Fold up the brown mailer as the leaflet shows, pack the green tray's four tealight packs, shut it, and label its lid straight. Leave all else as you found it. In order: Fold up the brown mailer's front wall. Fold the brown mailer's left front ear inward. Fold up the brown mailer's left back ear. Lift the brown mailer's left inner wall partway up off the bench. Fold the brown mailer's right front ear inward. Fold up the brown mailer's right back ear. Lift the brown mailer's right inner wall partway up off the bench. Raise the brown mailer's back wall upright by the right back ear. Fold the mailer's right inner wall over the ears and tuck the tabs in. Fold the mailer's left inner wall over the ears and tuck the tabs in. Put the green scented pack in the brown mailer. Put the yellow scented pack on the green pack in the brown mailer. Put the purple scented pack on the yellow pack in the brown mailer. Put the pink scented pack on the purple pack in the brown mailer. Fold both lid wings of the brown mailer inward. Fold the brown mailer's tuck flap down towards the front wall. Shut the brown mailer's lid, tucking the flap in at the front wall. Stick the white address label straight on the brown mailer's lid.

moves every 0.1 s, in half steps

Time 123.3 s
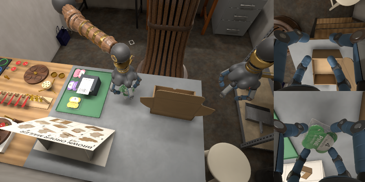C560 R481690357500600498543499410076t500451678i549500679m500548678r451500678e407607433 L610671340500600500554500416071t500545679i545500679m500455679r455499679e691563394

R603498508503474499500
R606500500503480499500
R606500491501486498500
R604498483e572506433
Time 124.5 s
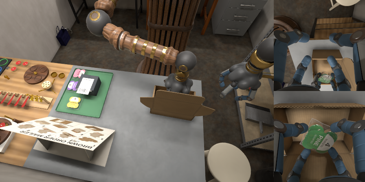C560 R547691344503600497555496416076t500451678i549499679m500547678r452501678e453610397 L610671339500600500554500416071t500545679i545500679m500455679r455499679e691563394

hold
hold
hold
hold
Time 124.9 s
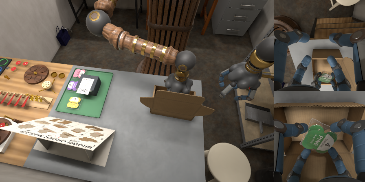C560 R546691344504600496555495416076t500451678i549499679m500547678r452501678e453610397 L610671340500600500554500416071t500545679i545500679m500455679r455499679e691563394

Ri487500496r511499497
R497498501
R497496501
hold
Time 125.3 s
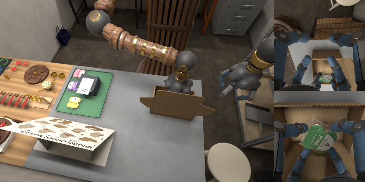C560 R547691343504600496555495416076t500451678i549500679m500547678r452500678e453610397 L610671340500600500554500416071t500545679i545500679m500455679r455499679e691563394

hold
hold
R497536501
R497574501
R499590502e520542509
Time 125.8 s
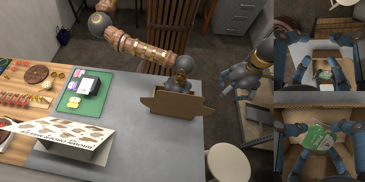C560 R546699343504600497555495416076t500451678i549500679m500547678r452500678e454615398 L610671340500600500554500416071t500545679i545500679m500455679r455499679e691563394

R499584502e522534506
R498564503
R498540503
R496518502
